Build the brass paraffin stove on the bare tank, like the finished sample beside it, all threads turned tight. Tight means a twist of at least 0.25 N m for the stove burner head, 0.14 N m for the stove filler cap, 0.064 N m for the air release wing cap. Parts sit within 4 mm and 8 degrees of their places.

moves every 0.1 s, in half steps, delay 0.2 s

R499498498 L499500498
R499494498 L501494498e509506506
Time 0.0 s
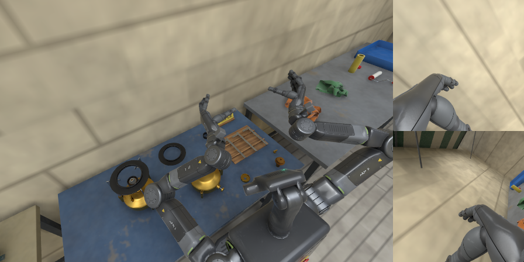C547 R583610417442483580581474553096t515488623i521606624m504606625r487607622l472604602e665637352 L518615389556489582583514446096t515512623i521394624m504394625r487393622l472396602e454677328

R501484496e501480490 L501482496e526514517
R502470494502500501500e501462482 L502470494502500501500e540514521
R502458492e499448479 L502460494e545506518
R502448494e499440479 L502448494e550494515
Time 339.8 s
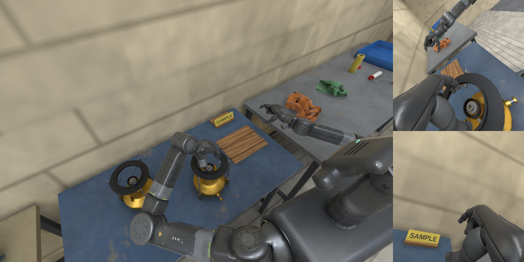C547 R585681443445569547485437576046t515505624i515588626m506544574r490541566l478539559e686669366 L506678366500600500416500445071t515496624i524410626m506411625r490460566l479461560e453664293

L500494500r500500501
L500490500m500499500
L500484500
L501474498
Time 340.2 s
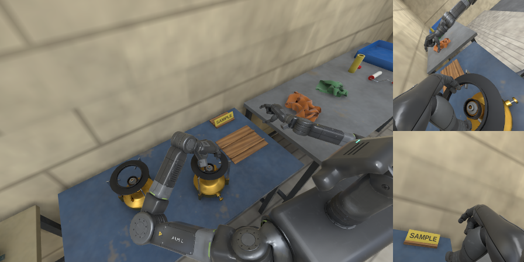C547 R585681443445569547485437576046t515505624i515588626m506544574r490541566l478539559e686669366 L506678366500600500416500445069t515495624i524411626m507411625r490460566l478460559e453664294

L501472498
L500476500
L498486499
L498494499
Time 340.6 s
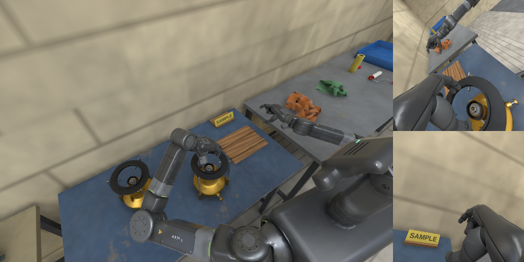C547 R585681443445569547485437576046t515505624i515588626m506544574r490541566l478539559e686669366 L506672366500600500416500445069t515495624i524410626m507411625r490460566l478460560e453661296

hold
hold
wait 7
L485496498501496498500
L467490496504490498500
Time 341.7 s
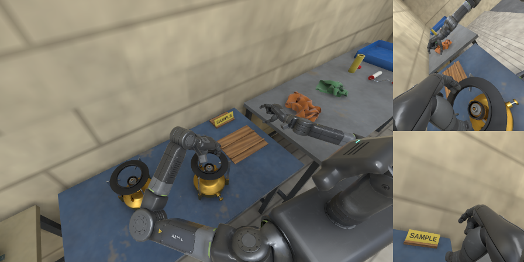C547 R585681443445569547485437576046t515505624i515588626m506544574r490541566l478539559e686669366 L506672366500600500416500445069t515495624i524410626m507411625r490460566l478460560e453661296

L440482494508482495500
L420478493510476492500
L404474492513472490500
L399472492513470490500
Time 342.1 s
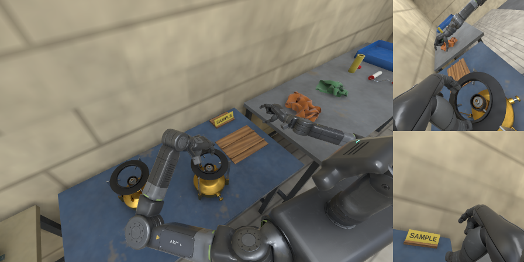C547 R585681443445569547485437576046t515505624i515588626m506544574r490541566l478539559e686669366 L497669366502600504422504438069t515495624i524410626m507411625r490460566l478460560e451660291

L398470491514468492500e487476426
L399470492514468492500
L404472492512472491500
L411474492512474491500
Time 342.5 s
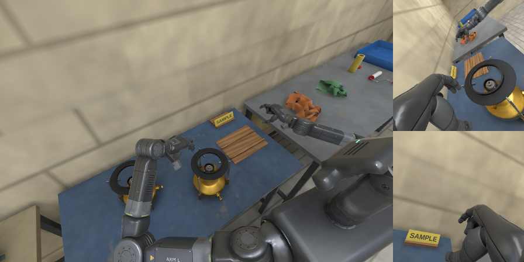C547 R585681443445569547485437576046t515505624i515588626m506544574r490541566l478539559e686669366 L474663364507598517440518422069t515495624i524410626m507411625r490460566l478460560e448656272

L433480494510480495500
L455486496507486497500
L478494498503492499500
L493498500
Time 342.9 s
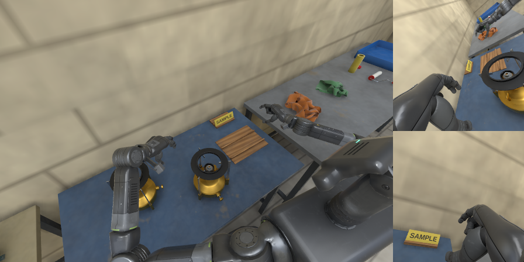C547 R585681443445569547485437576046t515505624i515588626m506544574r490541566l478539559e686669366 L460659363509597524452526416069t515495624i524410626m507411625r490460566l478460560e447654265

hold
hold
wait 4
L518504502497504501500i500501500m500501500
L538512502494508501500
